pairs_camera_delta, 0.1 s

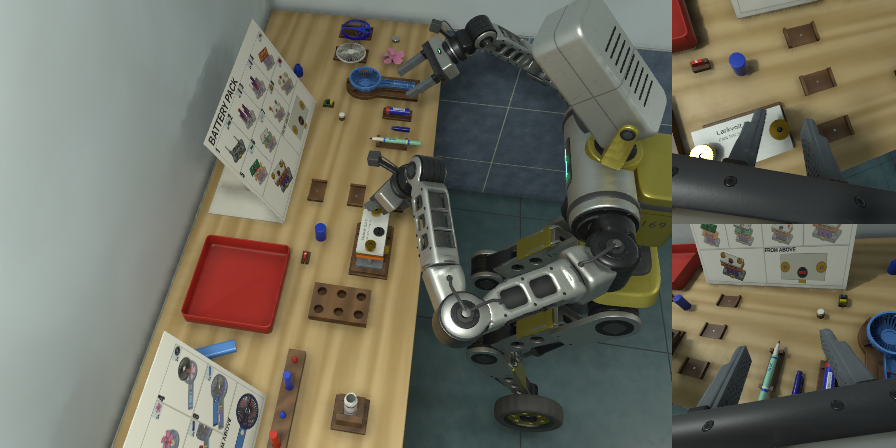R 178 -355 1515, -79 47 38, -22 -81 55, 72. L 90 -55 1344, -39 21 89, 64 -64 43, 37. Base. Camera 1224, -1 -56 -83

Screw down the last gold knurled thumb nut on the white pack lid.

R: position x=+0 y=+0 z=+0 | L: position x=-1 y=-3 z=-2 rotation rx=-6.1 ry=+6.2 rz=-4.1 | base forward=+0 left=+0 turn_left=+0.0
